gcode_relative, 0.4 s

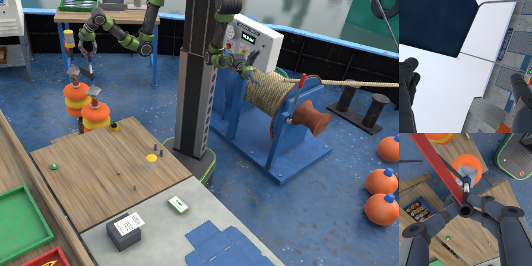R 428 -467 1213, 1 -1 -100, -61 80 -1, 10, tips 0 -16 145, 12 11 146, -12 11 146. L 403 523 1431, 59 55 59, 43 40 -81, 126, tips 0 75 145, 12 -74 147, -12 -74 147. Base. Camera 1852 844 2178, -73 -29 -63, -44 89 10

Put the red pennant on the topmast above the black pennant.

T1 G91 G1 X-1.3 Y1.1 Z-20.1 A-0.7 B-0.4 C-0.4 S0.0
T2 G91 G1 X-0.3 Y0.3 Z0.0
